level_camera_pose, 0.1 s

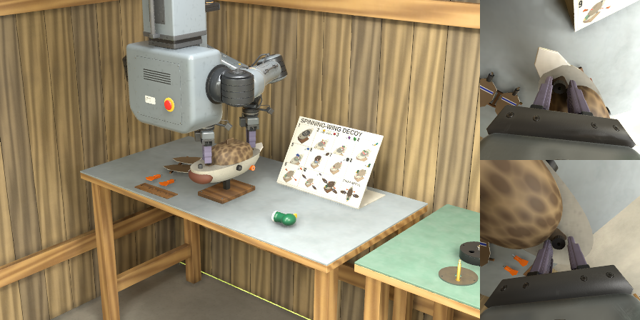R -141 963 2722, 0 100 0, 20 0 -98, 31. L 35 962 2907, 0 100 0, 20 0 -98, 31. Base. Camera 1941, 0 34 94, 100 1 0
R465741930500600500520500402031 L509740977500600500520500402031 B500500500

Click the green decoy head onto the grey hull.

R465735930 L509735977
